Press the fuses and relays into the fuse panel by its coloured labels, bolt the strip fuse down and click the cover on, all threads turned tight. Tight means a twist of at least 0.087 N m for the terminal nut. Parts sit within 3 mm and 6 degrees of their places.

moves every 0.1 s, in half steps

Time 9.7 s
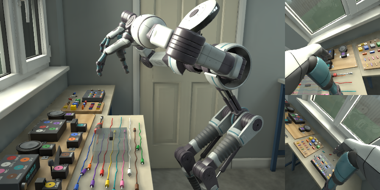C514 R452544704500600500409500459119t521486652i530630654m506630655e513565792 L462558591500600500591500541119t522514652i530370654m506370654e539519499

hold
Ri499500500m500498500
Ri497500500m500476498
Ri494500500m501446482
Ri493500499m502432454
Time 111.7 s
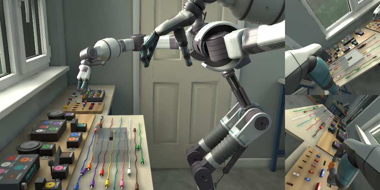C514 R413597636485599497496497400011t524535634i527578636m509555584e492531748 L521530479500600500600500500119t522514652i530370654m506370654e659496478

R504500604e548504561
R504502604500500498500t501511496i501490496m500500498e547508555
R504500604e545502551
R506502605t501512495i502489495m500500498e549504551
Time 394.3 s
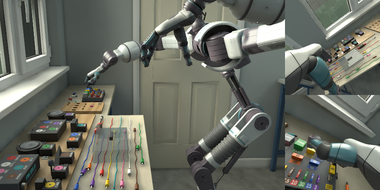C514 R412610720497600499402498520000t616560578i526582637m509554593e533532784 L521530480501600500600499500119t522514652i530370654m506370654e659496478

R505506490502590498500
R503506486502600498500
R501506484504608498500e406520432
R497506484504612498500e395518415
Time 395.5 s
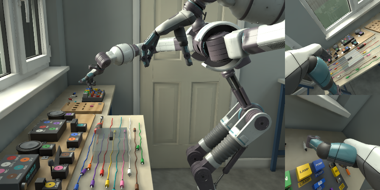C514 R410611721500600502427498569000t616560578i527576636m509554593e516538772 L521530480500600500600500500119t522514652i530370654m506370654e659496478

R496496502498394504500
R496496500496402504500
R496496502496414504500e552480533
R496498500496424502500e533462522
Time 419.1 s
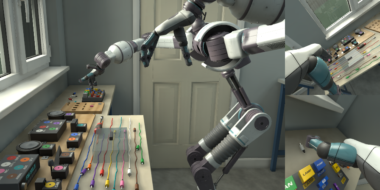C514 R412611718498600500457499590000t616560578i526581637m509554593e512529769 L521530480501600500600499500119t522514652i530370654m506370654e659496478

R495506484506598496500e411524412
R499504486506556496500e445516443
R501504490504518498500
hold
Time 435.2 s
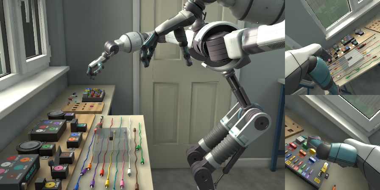C514 R417593723500600500402500480000t616560578i527576636m509554593e539518787 L521531479500600500600500500119t522514652i530370654m506370654e659496478

R502494502498478498500
R500500502498492498500
hold
hold
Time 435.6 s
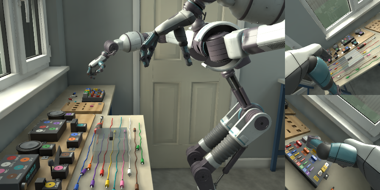C514 R417592724500600499405500470000t616560578i527576636m509554593e540518787 L521530479500600500600500500119t522514652i530370654m506370654e659496478

hold
Rt502493510i499505507m499500505
Rt494472539i499522517m499502525
Rt466450562i500542518m497527550
Rt421439563i503542511m497567555
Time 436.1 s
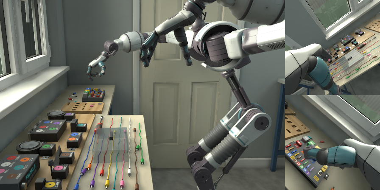C514 R417592724500600499405500470023t611534614i525598653m508557619e540518787 L521530479500600500600500500119t522514652i530370654m506370654e659496478

Rt413454538i505527502m498565536
Rt438475512i504514498m500549512
Rt476491499m501522500
Rt490496499
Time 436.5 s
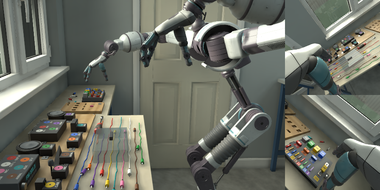C514 R417592724500600499405500470118t527488652i530627655m506626655e540518787 L521530480500600500600500500119t522514652i530370654m506370654e659496478

Ri500503499
hold
hold
hold
B500500504
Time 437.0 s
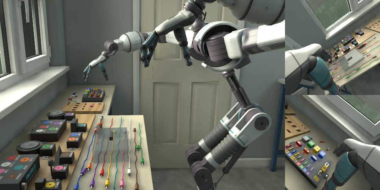C514 R417592724500600499405500470119t522486652i530630654m506630655e540518787 L521530479500600500600500500119t522514652i530370654m506370654e659496478

B500500516
B500500533
B500500549
B500500559
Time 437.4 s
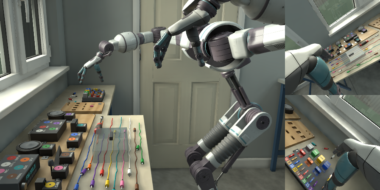C514 R409593706500600499408500462119t522486652i530630654m506630655e526518781 L534530472501600500600499509119t522514652i530370654m506370654e672496483

B500500563
B500500561
B500500552
B500500538
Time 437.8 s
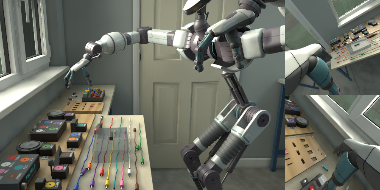C514 R398592669501600499416500446119t522486652i530630654m506630655e500518763 L563530461500600500596500527119t522514652i530370654m506370654e696496496

B500500520
hold
R500500502
hold
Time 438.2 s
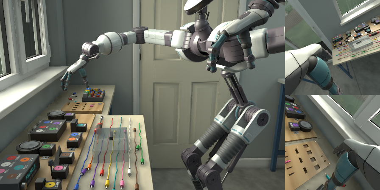C514 R397592661501600499418500443119t522486652i530630654m506630655e495518759 L569530459500600500595500530119t522514652i530370654m506370654e701496499

hold
hold
R509492481500506500500t500507502i500498501m500498500
R518482461500512500500t500511502i500495501m500495500
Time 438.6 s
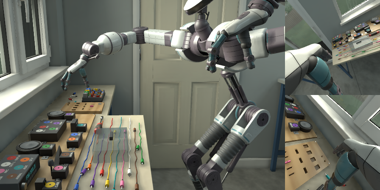C514 R397592660501600499417500445119t522487652i530629654m506630655e495518759 L569530459500600500595500530119t522514652i530370654m506370654e701496499

R528470436500520500500t500513501i500492501m500492500
R537462416500526500500t499512500i500490500m500490500e472476468
R542460402502528500500t499510500i500490500m500489500
R544462401502526500500t500510500i500490500m500489500
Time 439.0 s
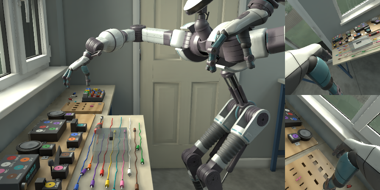C514 R405585644501600499408500460095t521502653i530617655m506619655e489514752 L569530459500600500595499530119t522514652i530370654m506370654e701496499

R544468401500522500500t500510500i500490500m500489500e452474441
R544474403500520500500t500511500i500489500m500489500e450474435
R546482401500516500500t500511500i500489500m500488500e448476427
R548490397500512500500t500509500i500489500m500488500e449480423
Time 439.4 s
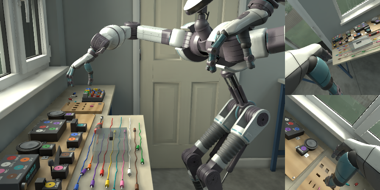C514 R415579623500600499403500475069t521515654i530604655m506605655e478509739 L569530459501600500595499530119t522514652i530370654m506370654e700496499

R546494397500508500500t500509500i500489500m500488500e449484415
R546498397500506500500t500508500i500489500m500489500e451486411
R546502399t500508500i500489500m500489500e456486409
R546498399500504500500t500509500i500489500m500489500e458490403
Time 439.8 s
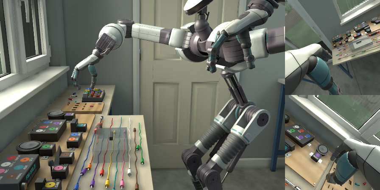C514 R425578601500600499402500480045t521525654i530591655m506590655e468506720 L569530459501600500595499530119t522514652i530370654m506370654e700496499

R548500399500504500500t500509500i500494500m500495500e462490401
R548502397500504500500t500503500i500495500m500495500e465492394
R546498397500504500500t500504500e470490396
R546498397500504500500t501509498i500492499m500495499e475494388
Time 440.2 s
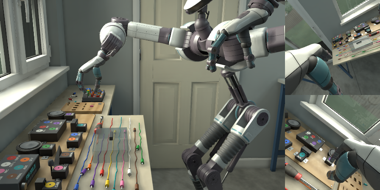C514 R435577578500600499401499483031t521532654i529583655m506583655e461503698 L569530459500600500595500530119t522514652i530370654m506370654e701496499

R548506401500504498500t500501500i500499500m500499500e481498391
R544494397498506500500t500501500e487490391
R548502399t499497500e491500387
R548498399500504502500t500499500e497498386
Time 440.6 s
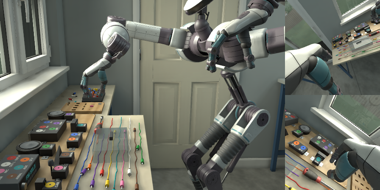C514 R446578556500600499401500487026t521535653i530581655m506582655e458502674 L569530459501600500595499530119t522514652i530370654m506370654e701496499

R548508401500504500500e501506388
R546508399500504500500e507508386 Le500502500
R546514399500504500500e513510385
R548526401e515520391
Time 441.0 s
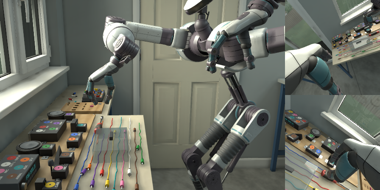C514 R456581535501600500400501490027t521534653i530582655m506582655e459504649 L569531459501600500595499530119t522514652i530370654m506370654e700496499

R544526403e520522397
R544540407e524530399
R542542410e528528406
R539540418498502502500e527548414
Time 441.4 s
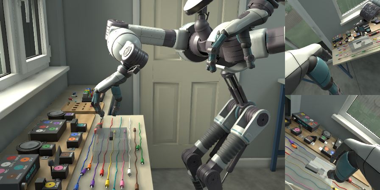C514 R466587514501600500400501490027t521534653i530582655m506582655e465509627 L569530459501600500595499530119t522514652i530370654m506370654e701496499

R530536438e518568443
R519524459e510566467
R507512480e505538486
hold
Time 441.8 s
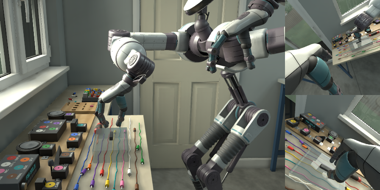C514 R471593504500600500400500491027t521534653i530582655m506582655e468522617 L569530459500600500595499530119t522514652i530370654m506370654e701497499

hold
hold
R498520496500498500500e500532498
R495538492e500562500
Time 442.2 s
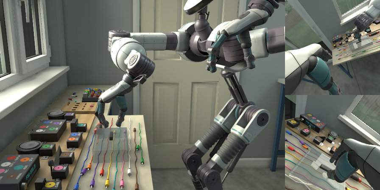C514 R470594504500600499400500491027t521534653i530582655m506582655e468524618 L569530459500600500595500530119t522514652i530370654m506370654e701496499

R495546492e502570500
R496540494e504564502
R500532496e506558500
R500526500e504544502
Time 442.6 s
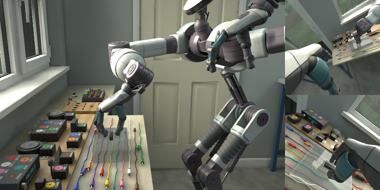C514 R470603503500600500400500490027t521534653i530582655m506582655e469538617 L569530459500600500595500530119t522514652i530370654m506370654e701496499

R500516502e502522502
Re500508502
hold
hold
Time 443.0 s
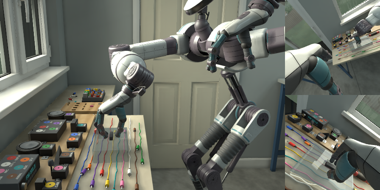C514 R470604503500600499400500490027t522534653i530582655m506582655e469540618 L569530459500600500595500530119t522514652i530370654m506370654e701497499

Rt500501500i500498500m500498500
Rt500505500i500495500m500495500
Rt500508500
Rt500505500i500494500m500495500
Rt500505500i500492500m500495500
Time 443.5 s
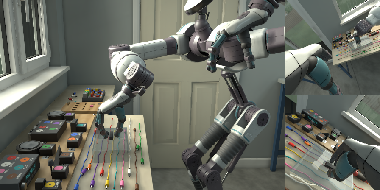C514 R470603503500600499400500490019t522538654i530578655m506577655e469540618 L569530459500600500595500530119t522514652i530370654m506370654e701497499

Rt500505500m500495500
Ri500495499m500499499
R502510500t500508497i500492497m500497498
Rt502524491i500482493m500492496
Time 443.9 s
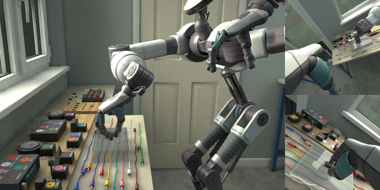C514 R469604503500600499400500491011t522542653i530573655m506574654e469540618 L569530459500600500595500530119t522514652i530370654m506370654e701497499

R500504500t504534484i499476489m500487494
R502496500t504534485i499476489
R502486500
R500474500t505534485i501476490
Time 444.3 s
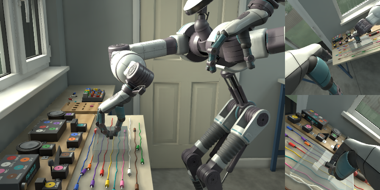C514 R470602503500600499400500490007t521544652i528572654m505573654e469540618 L569530459500600500595499530119t522514652i530370654m506370654e701497499

R500458500t505532486i501477490
R500440502t504529488i500478491m501490496
R498428504t503527489i497481492m501491496e494456506
R497428512t503524490i497483493
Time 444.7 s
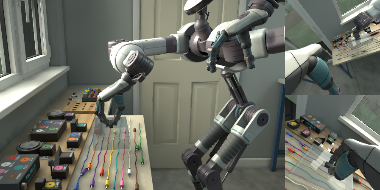C514 R469589503500600499400500490008t522544652i530572654m506573654e468534618 L569530459500600500595500530119t522514652i530370654m506370654e701496499

R492432536t502522492i498484494m500492497
R484446563t503520492i500485494
R477466587m500493497e467482584
R474486603t502520493e466490598
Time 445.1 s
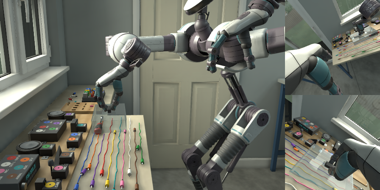C514 R466579518499600499400499490008t522543652i530572654m506573654e463528630 L569530459500600500595500530119t522514652i530370654m506370654e701497499

R471498608t502521492e469498604
R473502611t503525490i499483493m501492496e475500607
R473502609502502498500t503526490e479500611
R473502609t503528489i499480492m500490496e485502609
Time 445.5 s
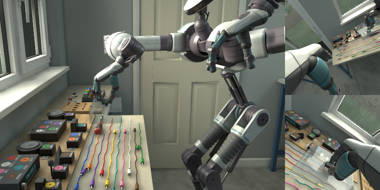C514 R460580541500600499400500491008t521543652i529572654m506572654e457528653 L569530459500600500595500530119t522514652i530370654m506370654e701497499

R473500611t504529489e491502612
R471498610i500479492m500490496e497498612
R473500609t504528489i500480492e503498610
R473500609t503526490i500481492m501491496e509498613
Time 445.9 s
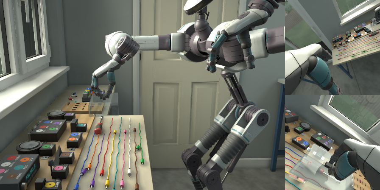C514 R454579565500600499400500491008t522543652i530571655m506572654e456528677 L569530459500600500595500530119t522514652i530370654m506370654e701497499

R473500609500502500500t503523492i499484494m501492497e515498615
R473500609t502520493i499485494e521498614
R473498609502502498500t502519494i499487495m500493497e527498614
R471498608t502517494i499488495e533496612
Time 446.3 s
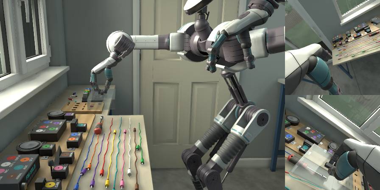C514 R448579588500600499400500492008t521543653i530571654m506572654e460528703 L569530459500600500595500530119t522514652i530370654m506370654e701496499

R473500607t502516495i500488496m500494497e539496613
R473500607i500489496e545498609
R473498609500502500500t502518494i500488495e553498610
R473498609e559498608
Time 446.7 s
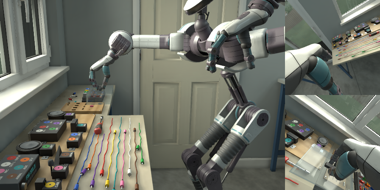C514 R442580611500600499400500493009t522543653i530571654m506572654e470528727 L569530459500600500595500530119t522514652i530370654m506370654e701497499

R471498608e564496600
R473500609t502520493i499486495m500493497e568496594
R473498609502502500500t502523492i499484495m500492497e571496591
R473498607t503524491i499484494m501492496e573496585
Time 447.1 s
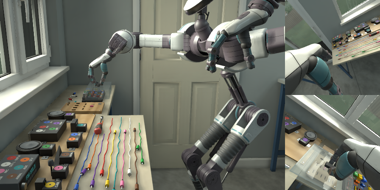C514 R436580635500600500400500494008t521543653i529571655m505572654e484527748 L569530459500600500595500530119t522514652i530370654m506370654e701497499

R473500607e577498581
R471498608t502521493i500486494m501493497e581496577
R471502608t502519494i500487495m500494497e578496565
R469502606500502500500e578494563
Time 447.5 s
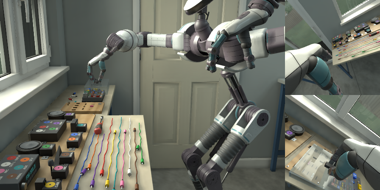C514 R429580658501600500400501494008t521543653i530571654m506572654e501526764 L569530459500600500595500530119t522514652i530370654m506370654e701497499

R469502606
R467502606i500488495
R467504606t502519494
R467506606t502518494
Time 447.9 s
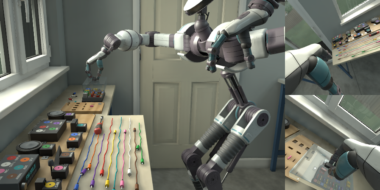C514 R422581681501600500400501494008t521543653i530571654m506572654e517526775 L569530459500600500595500530119t522514652i530370654m506370654e701497499

R468506602
R468508592t502520493i499487495m500493497
R478514565t502521493i499486495
R488520533i499485495m500492497
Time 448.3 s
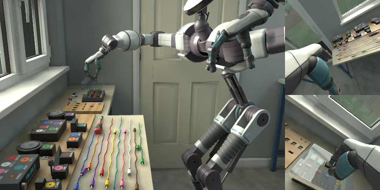C514 R416584698501600499400501495008t521543653i530571654m506572654e526526779 L569530459500600500595500530119t522514652i530370654m506370654e701497499

R497516512
hold
Rt502519494i500487495m501493497
R500498498t502517494i500488495m501494497
